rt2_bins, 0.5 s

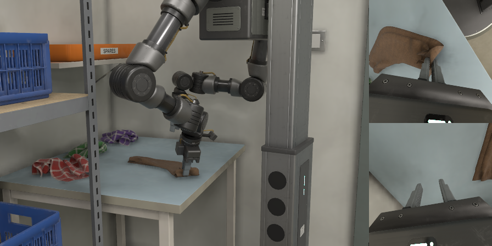R 424 -128 881, 17 3 -98, -16 99 0, 42. L 192 170 801, 31 -21 -93, -66 65 -36, 7. Base. Camera -557 1397 1236, 51 -84 -18, -85 -52 -1

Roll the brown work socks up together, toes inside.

0 128 128 128 128 128 128 157 127 128 128 128 128 128 242 128 128 128
